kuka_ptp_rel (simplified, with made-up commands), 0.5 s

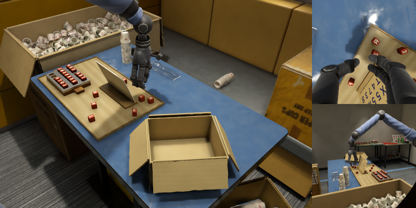R joints -18 130 -28 88 -40 41 -63, 540 -898 833, -1 4 -100, -97 25 1, 23, tips 0 -24 177, 15 22 178, -15 22 178. Torso joints 484. Base. Camera -432 -1117 1492, 77 13 -62, 16 -99 0

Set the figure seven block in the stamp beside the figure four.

PTP_REL {A1 3.54, A2 -0.75, A3 -5.37, A4 2.56, A5 1.72, A6 -2.04, A7 -4.25}
GRIP(23.4)
